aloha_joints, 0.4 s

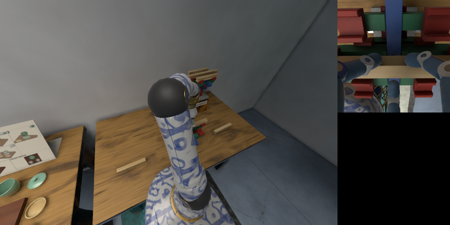R joints -26 23 -65 116 23 58 71, 388 -183 240, -3 0 -100, -52 -86 2, 39, tips 0 -27 146, 23 13 146, -27 15 147. Torso joints 575. Base. Head -24 45. Camera 15 117 802, 65 -29 -70, -41 -91 0
[-0.452, 0.395, -1.135, 2.017, 0.399, 1.016, 1.233, 0.28, 0.000, -0.027, 0.146, 0.023, 0.013, 0.146, -0.027, 0.015, 0.147, 0.575, 0.000, 0.000, 0.000, -0.422, 0.782]

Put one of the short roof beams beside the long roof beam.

[-0.218, 0.464, -1.101, 1.789, 0.418, 1.186, 1.092, 0.53, 0.000, -0.046, 0.147, 0.040, 0.023, 0.146, -0.040, 0.023, 0.147, 0.575, 0.000, 0.000, 0.000, -0.422, 0.782]
